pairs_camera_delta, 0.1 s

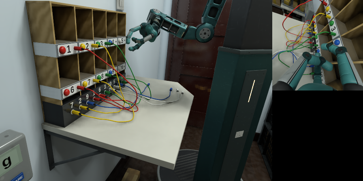R -19 -204 819, -69 64 -33, -66 -39 64, 30, tips 0 30 106, 17 10 153, -18 10 152. Base. Camera 353, 4 -94 -35

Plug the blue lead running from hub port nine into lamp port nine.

position x=+33 y=+29 z=+41 rotation rx=+5.7 ry=+12.7 rz=-10.5 grip=+1 thumb thumb_x=+0 thumb_y=+0 thumb_z=+0 index index_x=+0 index_y=+1 index_z=+0 middle middle_x=+0 middle_y=+0 middle_z=-1
